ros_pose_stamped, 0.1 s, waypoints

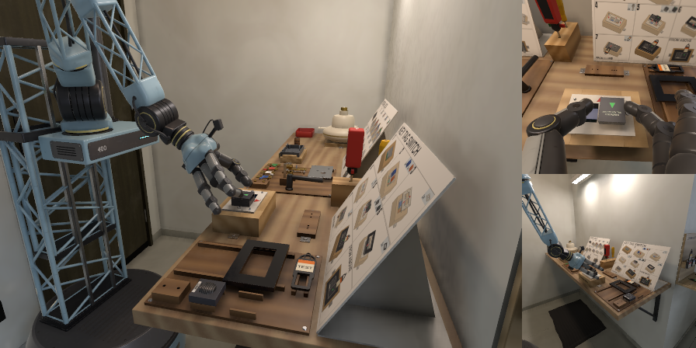R 697 -114 96, 79 10 -61, 12 -99 -1, 52, tips 0 -39 175, 30 113 166, 0 36 178, -30 113 166. Base. Camera 1051 -843 384, -36 88 -30, 93 37 -1
pose: {position: {x: 0.6966, y: -0.1141, z: 0.0959}, orientation: {x: -0.896, y: -0.054, z: -0.440, w: 0.031}}
gripper: {position: 0.0521}
thumb: {thumb_x: 0.0000, thumb_y: -0.0391, thumb_z: 0.1754}
index: {index_x: 0.0303, index_y: 0.1129, index_z: 0.1661}
middle: {middle_x: 0.0000, middle_y: 0.0364, middle_z: 0.1780}
ring: {ring_x: -0.0303, ring_y: 0.1130, ring_z: 0.1660}
base: {forward: 0.0000, left: 0.0000, turn_left: 0.000}

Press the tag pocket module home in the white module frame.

pose: {position: {x: 0.6956, y: -0.0984, z: 0.1009}, orientation: {x: -0.896, y: -0.061, z: -0.439, w: 0.029}}
gripper: {position: 0.0519}
thumb: {thumb_x: 0.0000, thumb_y: -0.0385, thumb_z: 0.1755}
index: {index_x: 0.0303, index_y: 0.1233, index_z: 0.1578}
middle: {middle_x: 0.0000, middle_y: 0.0372, middle_z: 0.1779}
ring: {ring_x: -0.0303, ring_y: 0.1232, ring_z: 0.1577}
base: {forward: -0.0007, left: 0.0000, turn_left: 0.000}
